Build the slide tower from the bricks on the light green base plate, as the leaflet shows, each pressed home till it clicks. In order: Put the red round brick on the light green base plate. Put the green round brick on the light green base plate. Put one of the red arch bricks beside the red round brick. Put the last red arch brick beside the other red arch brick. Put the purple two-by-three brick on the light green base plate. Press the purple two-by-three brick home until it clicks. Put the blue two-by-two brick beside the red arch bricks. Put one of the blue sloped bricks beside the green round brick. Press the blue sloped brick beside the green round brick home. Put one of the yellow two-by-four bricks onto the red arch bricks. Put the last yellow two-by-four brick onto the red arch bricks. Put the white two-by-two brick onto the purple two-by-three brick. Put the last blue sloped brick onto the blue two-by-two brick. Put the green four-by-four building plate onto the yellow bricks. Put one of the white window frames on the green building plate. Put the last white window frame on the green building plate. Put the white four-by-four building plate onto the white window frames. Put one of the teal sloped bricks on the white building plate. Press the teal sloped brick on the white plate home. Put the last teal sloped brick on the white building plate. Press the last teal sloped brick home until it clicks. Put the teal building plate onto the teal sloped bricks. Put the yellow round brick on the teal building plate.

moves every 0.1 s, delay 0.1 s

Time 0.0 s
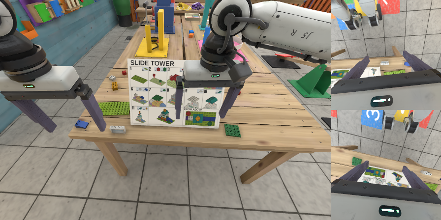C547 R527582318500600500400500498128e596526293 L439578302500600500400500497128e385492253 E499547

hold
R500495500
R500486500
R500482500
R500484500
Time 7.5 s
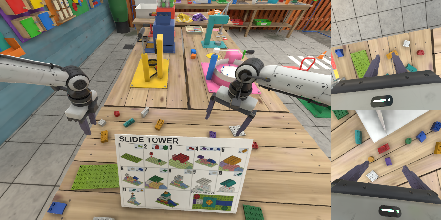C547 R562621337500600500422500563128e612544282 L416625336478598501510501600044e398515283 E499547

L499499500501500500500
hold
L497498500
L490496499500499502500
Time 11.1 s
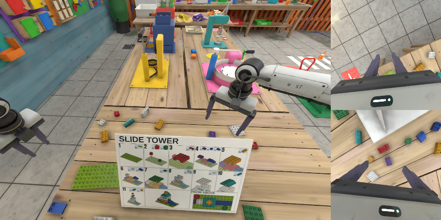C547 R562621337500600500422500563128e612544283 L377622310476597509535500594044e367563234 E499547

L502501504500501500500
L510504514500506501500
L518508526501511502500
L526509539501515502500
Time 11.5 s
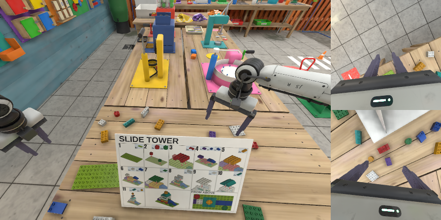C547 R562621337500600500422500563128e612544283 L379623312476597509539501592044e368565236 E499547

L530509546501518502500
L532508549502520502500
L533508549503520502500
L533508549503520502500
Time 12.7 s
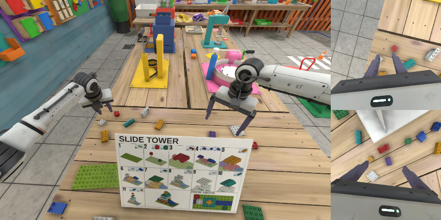C547 R562621337500600500422500563128e612543282 L420636373488593534595501532044e404576279 E499547

L513519519503508500500
L505517509
L500512502
L499507500
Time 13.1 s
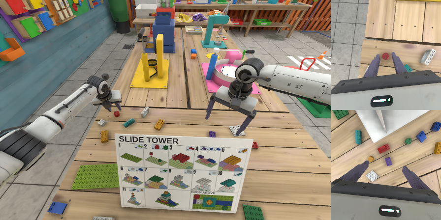C547 R562621337500600500422500563128e612543282 L426643382492592538598501519044e412576284 E499547

hold
hold
L500500499
hold
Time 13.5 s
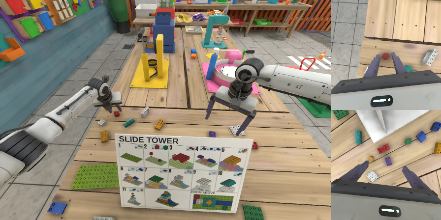C547 R562621337500600500422500563128e612544282 L426645382492592539598500520044e413576284 E499547

L500500500
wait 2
L499502500
L498506500
L499514499
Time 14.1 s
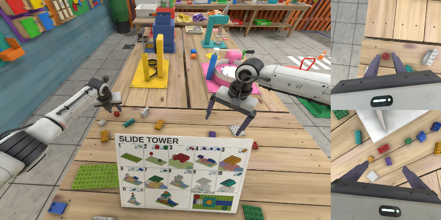C547 R562621337500600500422500563128e612544283 L426645382492592539598500520044e413576284 E499547

L500519500
L500515500
L500507500
hold
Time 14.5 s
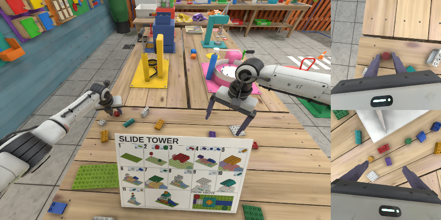C547 R562621337500600500422500563128e612543282 L426652382492592538598500520044e415578284 E499547

L500501500
L500500500500499500460
L500500500500499500460
L500500500500500500460
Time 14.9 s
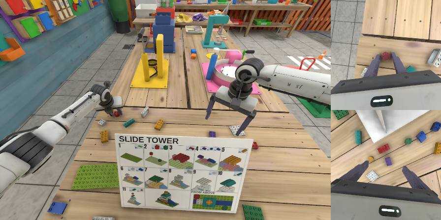C547 R562621337500600500422500563128e612544282 L426652382492592538598500520044e415578284 E499547

hold
L500500500500500500461
hold
hold
hold
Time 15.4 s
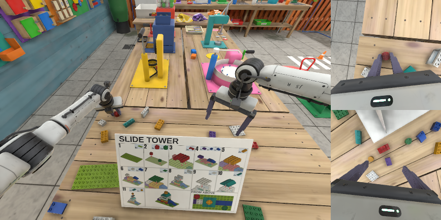C547 R562621337500600500422500563128e612544282 L426652382492592538598500520030e415578284 E499547

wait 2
L498488494500497500500
L496477485500492500500
L491476468499484500500
L488481454499476499500
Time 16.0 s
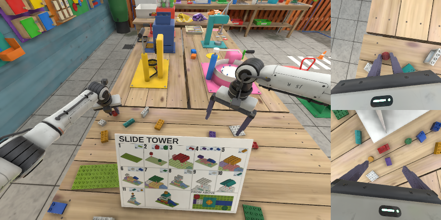C547 R562621337500600500422500563128e612544282 L425646377488592538596500529030e411579281 E499547

L486486446500472500500
L485489444499471500500
L485493443499470500500
L485495442499470500500e489513476
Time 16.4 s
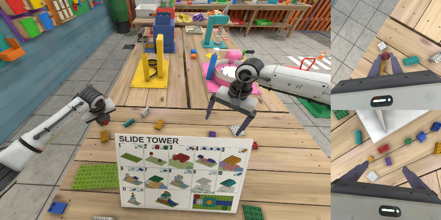C547 R562621337500600500422500563128e612544283 L419640354475592531576499565030e399583270 E499547

L486498441498470500500
L486499441498470500500
L486502441499470500500
L486504442499470500500
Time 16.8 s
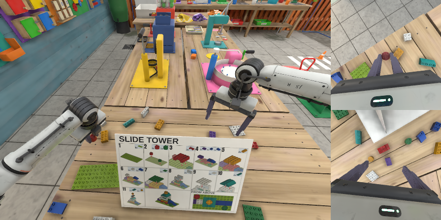C547 R562621337500600500422500563128e612544282 L413638328465592517541499591030e394589259 E499547

L488507446499472501500
L490511452498475501500e490501480
L493515463498481500500e486494486
L495517475499487500500e489494490
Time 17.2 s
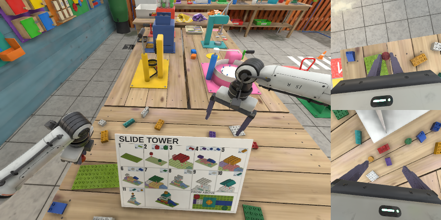C547 R562621337500600500422500563128e612544283 L408642306460592501503500600030e390592248 E499547

L498516487e495498494
L499513496
L500507500
hold
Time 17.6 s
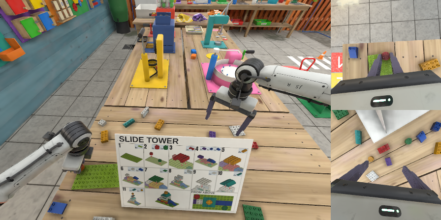C547 R562621337500600500422500563128e612544282 L407648301461592498495500600030e387590245 E499547

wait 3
L500500500500499500500
hold
hold
L501501500
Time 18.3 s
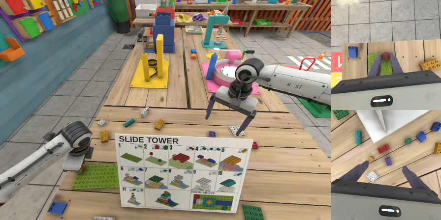C547 R562621337500600500422500563128e612544282 L407648302461592497494500600030e387590245 E499547

L501503500
L501504500500499500500
L501505500
L501509499
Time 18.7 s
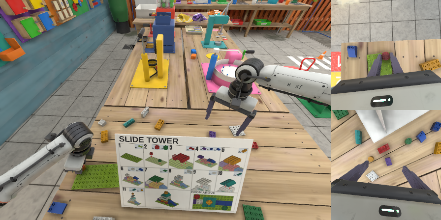C547 R562621337500600500422500563128e612544282 L408650302461592497493500600030e388591245 E499547

L500511497
L500511497
hold
hold
L500505498
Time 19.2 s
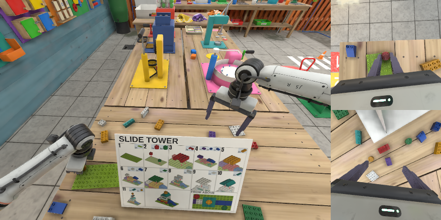C547 R562621338500600500422500563128e611544283 L407651302460591498493499600030e388591245 E499547

L500502499499500498510
L500501499499500499507
hold
hold
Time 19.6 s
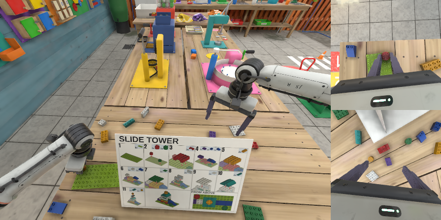C547 R562621337500600500422500563128e612544283 L408651302460592498493500600035e388591244 E499547

hold
hold
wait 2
R500488500 L500489500
R500473500 L500479501e493491506
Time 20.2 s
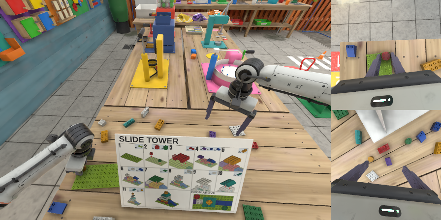C547 R562621337500600500422500563128e612544282 L408651301461592497493500600037e388591244 E499547

R500460500 L500473501e488483510
R500453500 L500473500e487479512
R500449500 L500478500e490482510
R500450500 L499484499e492486507
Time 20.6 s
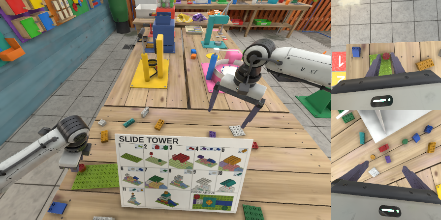C547 R562605337500600500422500563128e612537282 L408641302461592498493500600037e384585248 E499547

R500455500 L500491499e495492504
R500461500 L500497500
R500469500
R499477500
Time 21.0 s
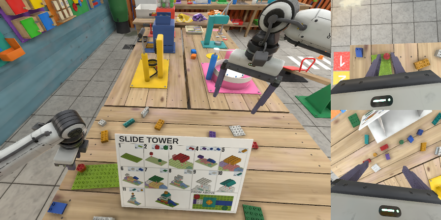C547 R562585337500600500422500563128e612529282 L408636302461592497493500600037e382581250 E499547

R499488501
R500497501
hold
hold
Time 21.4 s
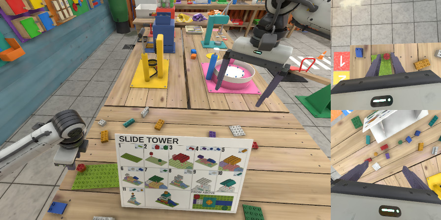C547 R562579338500600500422500563128e610527283 L408636302461592497493500600037e382581250 E499547

hold
B499500500
B494500500
B484500500
B472500500
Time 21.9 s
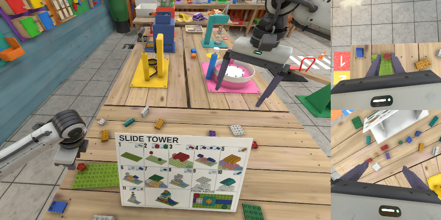C547 R562579337500600500422500563128e610527283 L408636301461592497493500600037e382581251 E499547

B461500500
B452500501
R500499499 B445500501
B440500500
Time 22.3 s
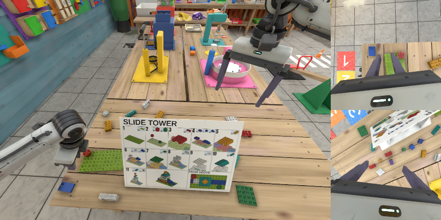C547 R562579337500600500422500563128e610527286 L408636301461592497493500600037e382581253 E499547

B437500500
B436500500
B436500501
B439500501
